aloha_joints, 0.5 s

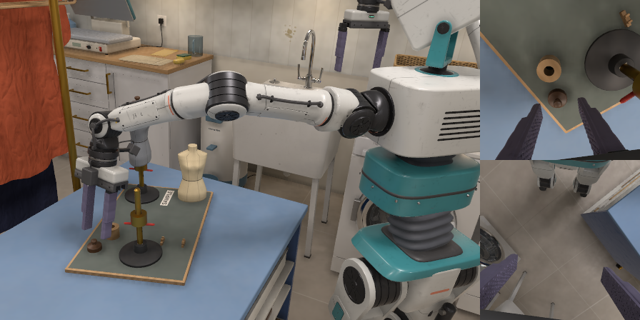R joints 138 7 -99 77 137 -98 70, 372 14 397, 0 0 -100, 0 100 0, 128. L joints 17 103 -58 54 113 -65 83, 168 822 67, -14 17 -98, -77 -64 0, 55. Torso joints 403. Base. Camera -725 795 662, 85 -32 -42, -32 -94 6
[0.295, 1.805, -1.009, 0.947, 1.969, -1.140, 1.449, 0.43, 2.415, 0.117, -1.732, 1.343, 2.398, -1.718, 1.219, 1.00, 0.403, 0.000, 0.000, 0.000]

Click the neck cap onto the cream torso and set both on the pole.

[0.289, 1.730, -1.011, 0.870, 1.954, -1.116, 1.422, 0.43, 2.416, 0.118, -1.732, 1.345, 2.399, -1.718, 1.220, 1.00, 0.403, 0.000, 0.000, 0.000]
